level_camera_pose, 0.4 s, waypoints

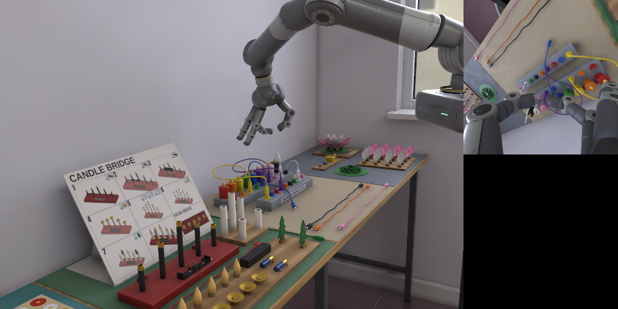R 143 313 1639, 20 97 13, -94 23 -25, 19, tips 0 -22 158, 30 117 163, 0 20 160, -30 123 158. Base. Camera 570, -1 23 97, 100 4 0
R536578660520597513406523475019t500500500i500500500m500500500r500500500 B500500500

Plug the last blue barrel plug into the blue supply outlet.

R546608640502600501423502437019i500504496r500502498
